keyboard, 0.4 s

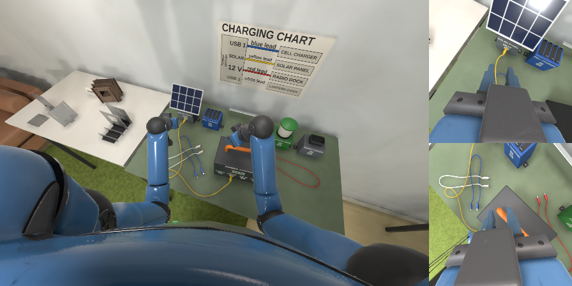R 74 575 384, -30 87 39, 77 -1 63, 28. L -215 633 536, 1 70 72, 100 2 -3, 28. Base. Camera 829, 0 84 54, 100 0 0

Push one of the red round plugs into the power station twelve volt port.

R> d63 f36 w79 k3 q7 l2
